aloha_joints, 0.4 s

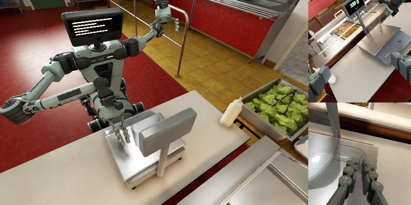R joints 90 37 -75 112 -126 90 70, 640 -95 908, 70 1 -72, 0 -100 -1, 10. L joints 95 120 -30 130 -42 73 -11, 303 313 1139, 79 -41 -45, -55 -81 -22, 116. Torso joints 233. Camera 960 -174 1460, -58 39 -72, 52 85 4
[1.667, 2.088, -0.525, 2.273, -0.742, 1.271, -0.185, 1.00, 1.578, 0.648, -1.307, 1.955, -2.202, 1.573, 1.225, 0.08, 0.233]

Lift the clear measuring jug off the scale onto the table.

[1.668, 2.089, -0.525, 2.273, -0.741, 1.272, -0.185, 1.00, 1.609, 0.658, -1.281, 1.947, -2.163, 1.597, 1.195, 0.00, 0.233]
